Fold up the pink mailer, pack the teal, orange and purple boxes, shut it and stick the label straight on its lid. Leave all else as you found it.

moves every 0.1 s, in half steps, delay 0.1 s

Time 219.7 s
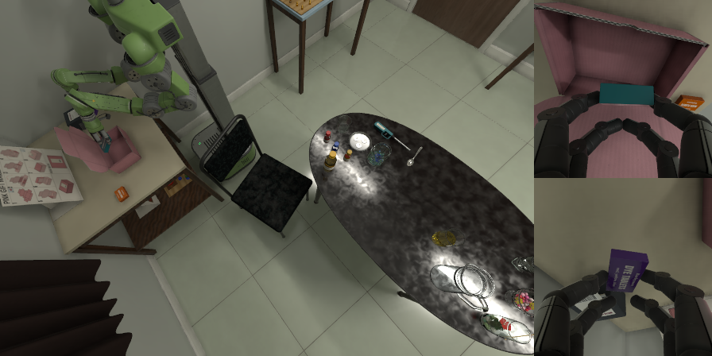C569 R201741456465593492523500403036t518475646i518528647m482517645r482483645e284713498 L246736400473592470574500433051t519534646i518467647m482493642r482506642e334706428

L489580491
L492570494
L497558497i501520495
L505544503i501520495
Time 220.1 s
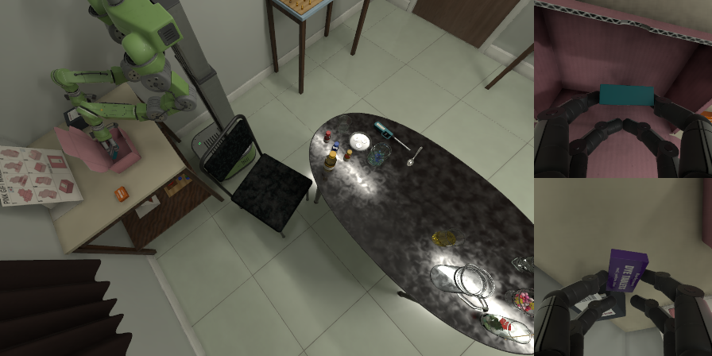C569 R201741456465593492523500403036t518475646i518528647m482517645r482483645e284713498 L244752398473592470574500433051t519534646i518467647m482493642r482506642e335713428

L511534509i501520495
L514530510i501520495
L516534509i501520495
L513532508i501520495
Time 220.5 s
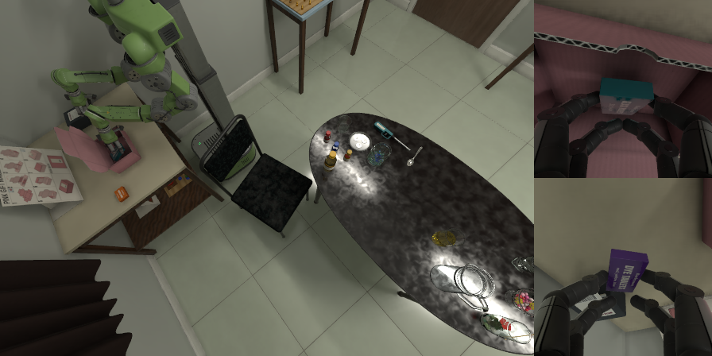C569 R201741456465593492523500403036t518475646i518528647m482517645r482483645e284713498 L245759399473591470574500433051t519534646i518467647m482493642r482506642e338716428

L510528505i501520495
L505518503i501520495
L503512501500498500500t500490498i501515497m500503499r500498499
L503504501t500497500i500505500m500501500r500499500
